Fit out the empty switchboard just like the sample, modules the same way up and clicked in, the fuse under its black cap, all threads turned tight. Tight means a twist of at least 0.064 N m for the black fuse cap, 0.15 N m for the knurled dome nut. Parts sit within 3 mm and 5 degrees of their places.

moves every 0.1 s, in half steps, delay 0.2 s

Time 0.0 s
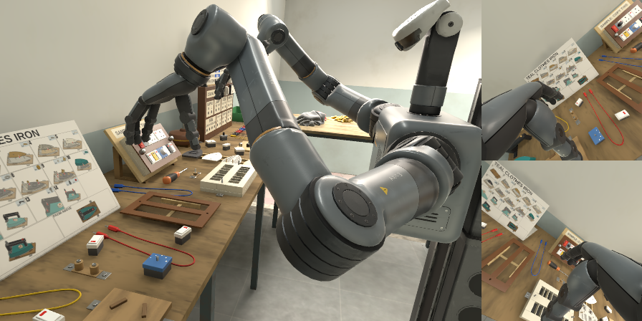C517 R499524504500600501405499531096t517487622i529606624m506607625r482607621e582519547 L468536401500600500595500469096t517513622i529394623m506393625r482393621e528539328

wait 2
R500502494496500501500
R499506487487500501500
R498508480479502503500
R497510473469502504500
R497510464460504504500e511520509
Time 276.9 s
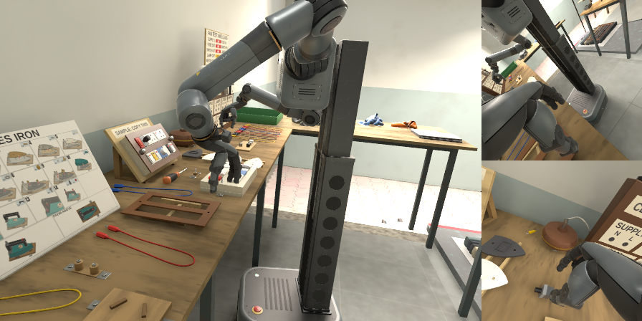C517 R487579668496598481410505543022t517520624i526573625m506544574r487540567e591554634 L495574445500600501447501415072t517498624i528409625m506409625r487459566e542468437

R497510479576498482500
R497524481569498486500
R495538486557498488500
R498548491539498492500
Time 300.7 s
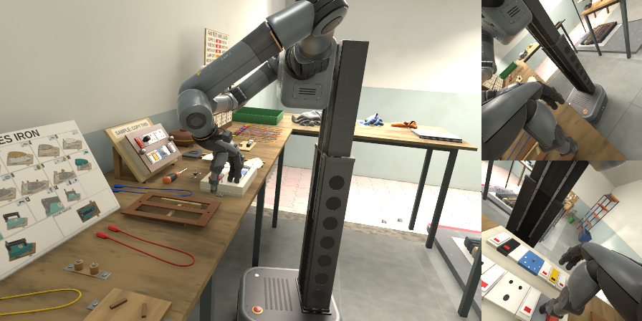C517 R494590528512599494595487472072t517502623i528591625m506591625r487540566e497539615 L495574445500600501447501415072t517498624i528409625m506409625r487459566e542468437

R498496504 L464506517500494500500t500499500i500499500m500500499
R497468503 L438510533500488500500t500493500i500503500m500503499r500500499
R494442505499504493500 L416512550500484500500t500500499m500502500r500501500
R478444520500514497500t500499500e489482532 L407514567500480500500t500497500i499506500m500505501
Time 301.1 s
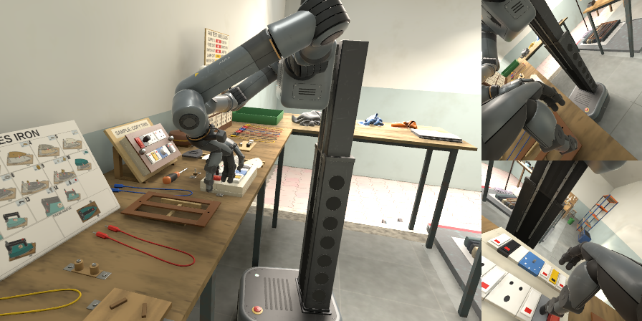C517 R494589529514599494595485472070t516504624i528591625m506591625r487540566e497539615 L490575448500600501450501414066t517494624i527411625m506413624r487459566e544474435

R456458541500524500500 L402516577499478501500t500497500i500503500m500505501r500500501
R431468566500540500500 L407522582499478501500t500495500i500504500m500504500
R414476587501552501500t500499500 L417530581499480501500i500504500
R414478598503558503500 L438542568499484501500t500491500i500504500m500505499r500500499
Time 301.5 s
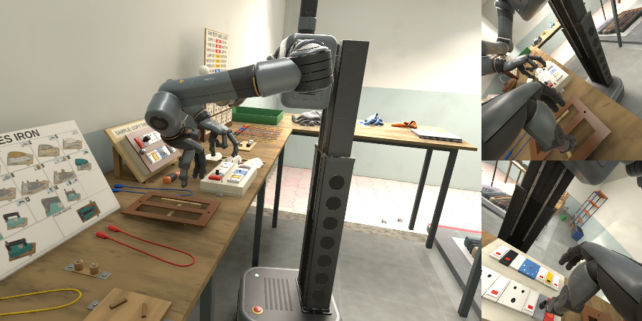C517 R487578534514599492590484459071t517504624i528591625m506591625r487540566e495536622 L469578462500600501463501407058t517491624i527416625m506417625r487460567e540500433

R419478599503560503500 L460554551500488503500t500499500i500501500m500500499r500501500
R428478599503560503500 L480560526i500501500m500499500r500501500
R435478601504560502500 L494558508501498501500r500500501
R442478602504560502500 L501544501e495514507
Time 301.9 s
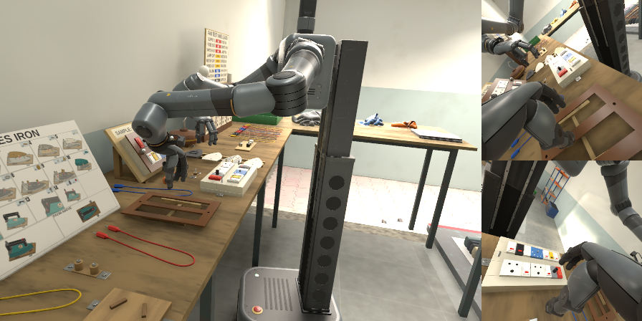C517 R467573556508599488563486423071t516503624i528591625m506591625r487540566e500535643 L456588476501600500473500404049t517485624i527419625m506421624r487460566e529514439

R449478604504560502500 L501526499
R459478606504560502500 L501510499
R464476606504560502500
R471476608504560499500
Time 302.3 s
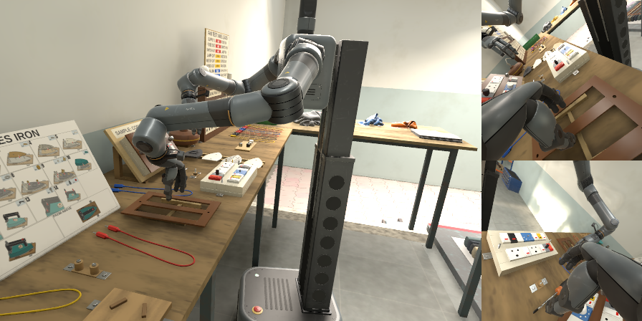C517 R454567579501599489521489403071t516503624i528591625m506591625r487540566e512531661 L456596476500600501473501404052t517487624i527419625m506419625r487460567e527519441

R478478609504560499500
R487480610504560499500 L500502500
R495478613504560499500
R502478615504560499500
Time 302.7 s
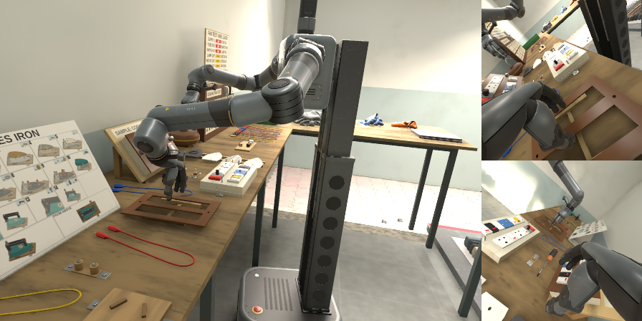C517 R448562604497600492475491404071t516503624i528591625m506591625r487540566e527525675 L456596476500600501473501404052t517487624i527419625m506419625r487460567e528519441

R511478615504560499500
R518478617504560496500
R523478617504560496500
R530478619503560497500e590462507
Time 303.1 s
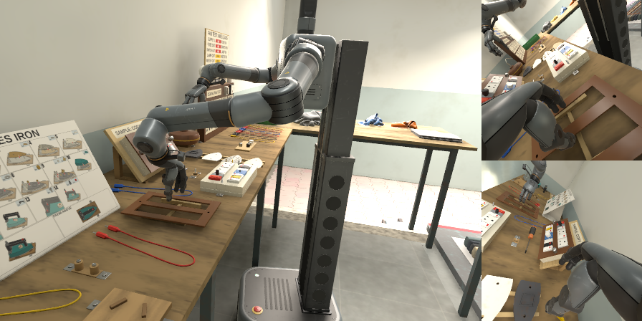C517 R450557630495600496434494425071t516503624i528591625m506591625r487540566e546514685 L456596476500600501473501404052t517487624i527419625m506419625r487460567e528519441

R537478620502558496500e588492495
R545480617503556494500e580512486
R545482608503552494500e569516483
R535488579502538496500
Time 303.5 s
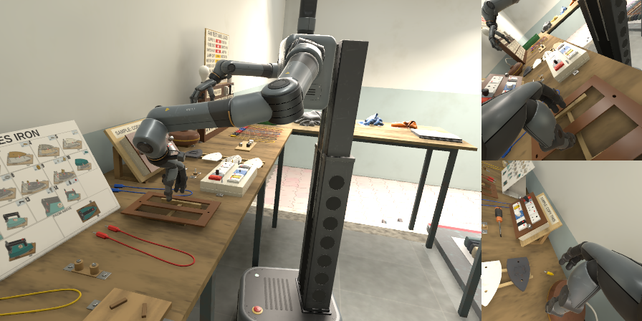C517 R457551656496600498408496461071t516503624i528591625m506591625r487540566e565507687 L456597476500600501473501404052t517487624i527419625m506419625r487460567e528519441

R522494550503522497500
R510498523503510497500
R503500506
R501502501
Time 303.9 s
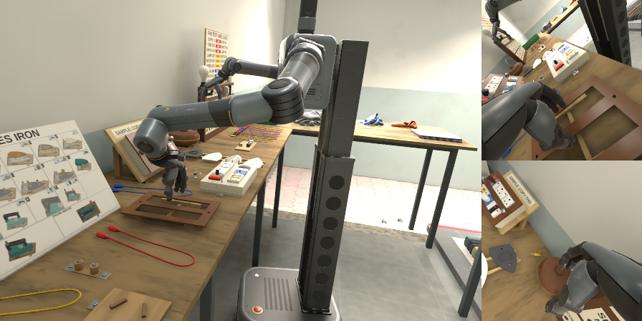C517 R463549671498600500401498485071t516503624i528591625m506591625r487540566e577509684 L456596476500600501473501404052t517487624i527419625m506419625r487460567e528519441

R501502501500500500500
hold
Lt500497500i500503500m500503500
L500504500500498500500t500495500i500505500m500505500
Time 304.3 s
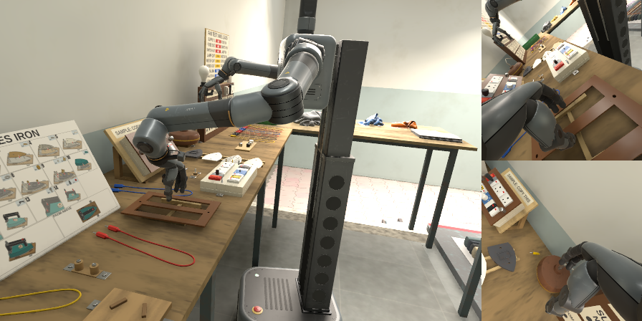C517 R463549671498600500401498486071t516503624i528591625m506591625r487540566e577510683 L456596476500600501473501404052t517487624i527419625m506419625r487460567e528519441

L500512500t500495500i500505500m500505500
L500524500500496500500t500495500i500505500m500505500
L499532499t500499500i500502500m500501500r500500499
L500536497500496500500t501490499i500506499m500505499r500500498
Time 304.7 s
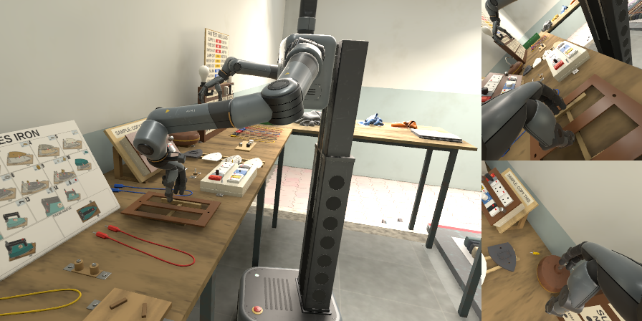C517 R464549671498600500401498486071t516503624i528591625m506591625r487540566e577510683 L456598476500600501475501403043t517483624i526424625m506424625r487460567e528520441

L499536499500496500500t500499500i500502500m500501500r500500499
L500528500500496500500t500491499i500505499m500505499r500500499
L500516500t499503500i500498500m500499500r500500501
hold
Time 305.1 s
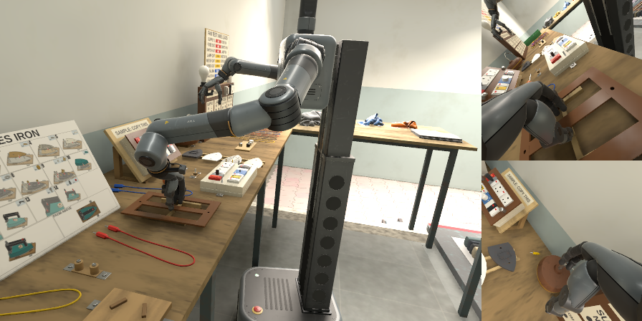C517 R464549671498600500401498486071t516503624i528591625m506591625r487540566e577510683 L456606476500600501478501403033t517478623i526428625m506427624r487460566e527524443

Lm500498501
L500500500
hold
Lt500497500i500502500m500503500
Lt500495500i500505500m500505500
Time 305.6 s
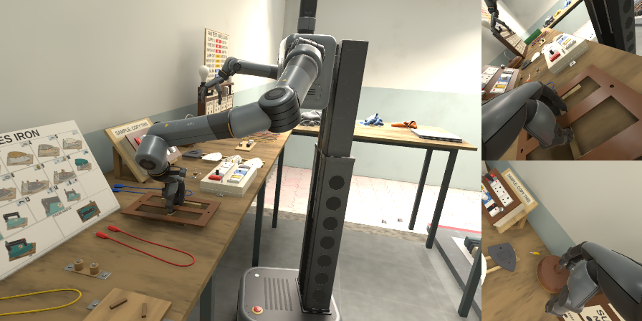C517 R464549671498600500401498486071t516503624i528591625m506591625r487540566e577510683 L456607476500600501478501402037t516480623i526427625m506426625r487460567e527525444

Lm500505500
Lt500496500i500505500m500505500
Lt500496500i500505500m500505500
Li500505500m500505500
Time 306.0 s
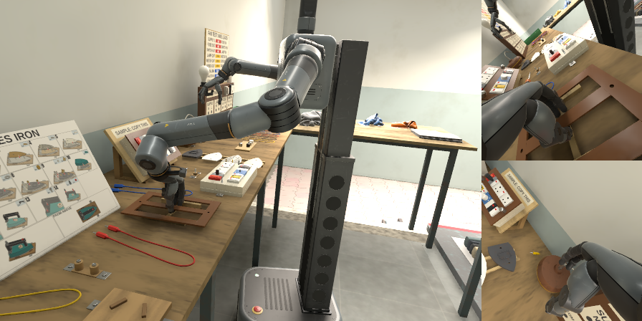C517 R464549671498600500401498486071t516503624i528591625m506591625r487540566e577510683 L456607476500600501478501402028t516476623i526431625m506431625r487460567e527525444

Lt500502500i500505500m500505500
Lt501500500i500501500m500501500
Lt501490498i500504499m500504498r500500499
L500500500t502478494i499507497m500507496r500500497
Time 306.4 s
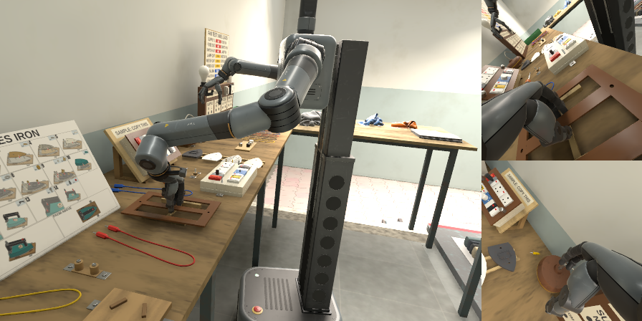C517 R464549671498600500401498486071t516503624i528591625m506591625r487540566e577510683 L456607476500600501478501402023t516475624i525436625m506436625r487460567e527525444

Lt503473491i499511496m500511495
L500492500r500500497
L500480500i499513496m500513495r500500497
L501462501r500500497
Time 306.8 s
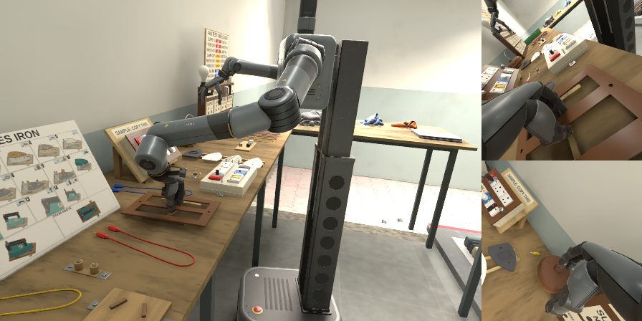C517 R463549671498600500401498486071t516503624i528591625m506591625r487540566e577510683 L456607476500600501478501402019t517472623i525436624m506436624r487460564e527525444

L501448501r500500497
L500436500r500500497
L500432500
L500432508500506500500t502476492r500499497
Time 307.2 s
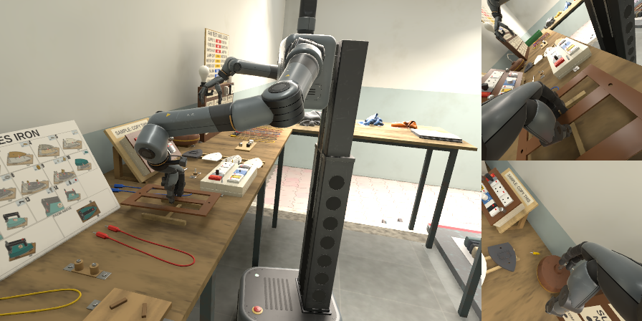C517 R464549671498600500401498486071t516503624i528591625m506591625r487540566e577510683 L456598476500600501478501402019t517472623i525436624m506436624r487460561e528521442

L502436520500512500500
L507448540500524500500e485480498
R500500500 L512462557499538499500
L518478570499546499500r500499499
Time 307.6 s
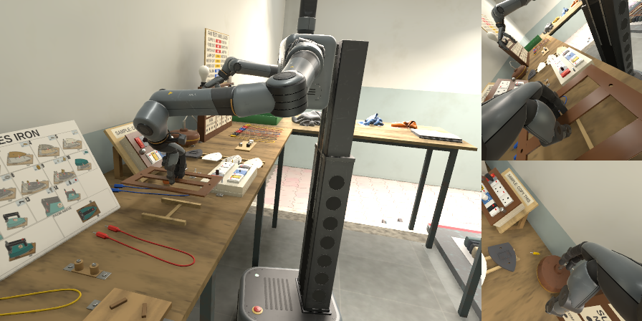C517 R464549671498600500401498486071t516503624i528591625m506591625r487540566e577510683 L456584479500600500472500404019t516472623i525436624m506436625r487459557e529515439

L521492579501550499500
L526498579501552499500
L532498576500552500500
L539498578500552500500
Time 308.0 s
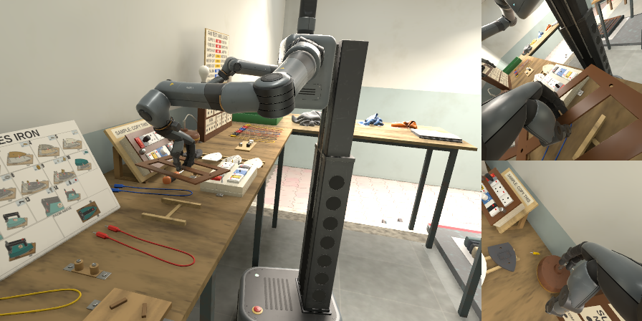C517 R463549671498600500401498486071t516503624i528591625m506591625r487540566e577510683 L460580495500600500439500420019t516472623i525436624m506436625r487458557e522516442

L543500580500552500500
L548500578500552500500
L552500577500550500500
L556498576500550500500e465516535
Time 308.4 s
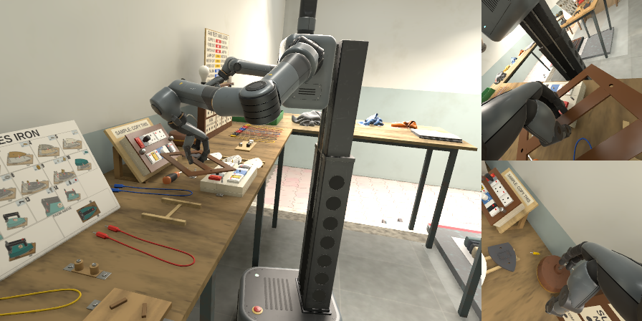C517 R464549671498600500401498486071t516503624i528591625m506591625r487540566e577510683 L469580512500600500413500451019t516472623i525436624m506436625r487458556e515521448

L562498576501552499500e455500536
L568500576501552499500e447490540
L570504574500550500500e446490547
L568516568500546500500e448492550
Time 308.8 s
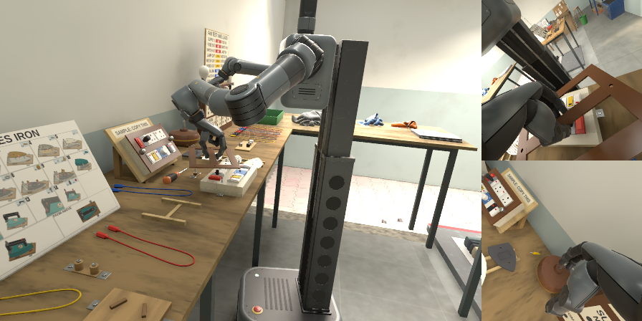C517 R463549671498600500401498486071t516503624i528591625m506591625r487540566e577510683 L482580529500600500401500489019t516472623i525436624m506436625r487458556e506524456

L560530556501538499500e461506552
L542540537501526499500
L526544520500514500500
L511534506500506500500
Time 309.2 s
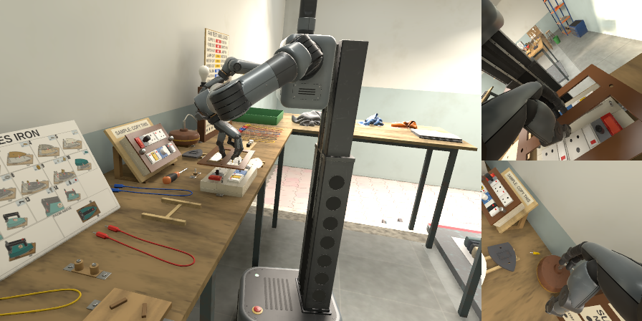C517 R464549672498600500401498486071t516503624i528591625m506591625r487540566e577510683 L496585543500600500402500521019t516472623i525436624m506436625r487458556e495524467

L503522500
L500510500
hold
hold
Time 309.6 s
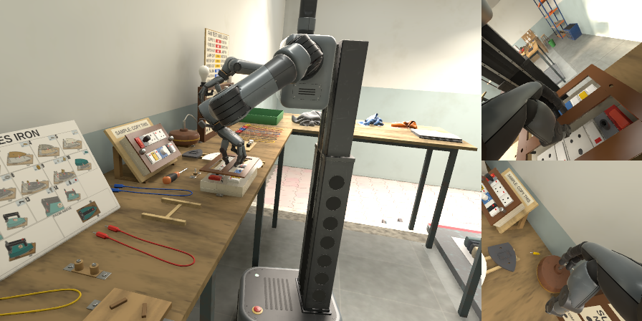C517 R463549671498600500401498486071t516503624i528591625m506591625r487540566e577510683 L498592544500600500403500526019t516472623i525436624m506436625r487458556e495528471

hold
L500504500501500499500
L499508499503500497500
L499510499502500496500
L497510500
